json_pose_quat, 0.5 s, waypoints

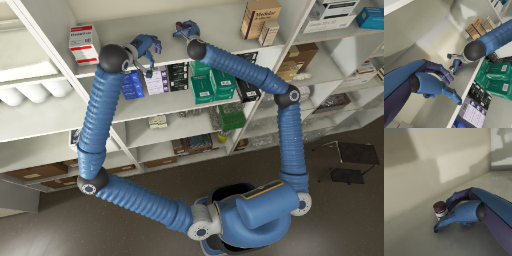R 875 171 1700, 73 51 -46, 63 -77 14, 45, tips 15 12 144, 23 72 142, 7 72 142, -9 31 70. L 619 318 1791, 35 -24 -90, -74 52 -43, 46, tips 14 -11 144, 24 -72 143, 6 -72 142, -9 -31 70. Camera -21 311 2400, 44 -11 -89, -21 -98 2
{"right": {"position": [0.875, 0.171, 1.700], "rotation": [0.118, -0.791, -0.322, -0.507], "gripper": 0.045, "thumb": [0.015, 0.012, 0.144], "index": [0.023, 0.072, 0.142], "middle": [0.007, 0.072, 0.142], "ring": [-0.009, 0.031, 0.070]}, "left": {"position": [0.619, 0.318, 1.791], "rotation": [0.102, -0.450, 0.866, -0.193], "gripper": 0.046, "thumb": [0.014, -0.011, 0.144], "index": [0.024, -0.072, 0.143], "middle": [0.006, -0.072, 0.142], "ring": [-0.009, -0.031, 0.070]}}

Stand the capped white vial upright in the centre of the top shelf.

{"right": {"position": [0.835, 0.150, 1.716], "rotation": [0.119, -0.794, -0.321, -0.503], "gripper": 0.052, "thumb": [0.015, 0.008, 0.144], "index": [0.023, 0.075, 0.142], "middle": [0.007, 0.075, 0.142]}, "left": {"thumb": [0.015, -0.012, 0.144]}}
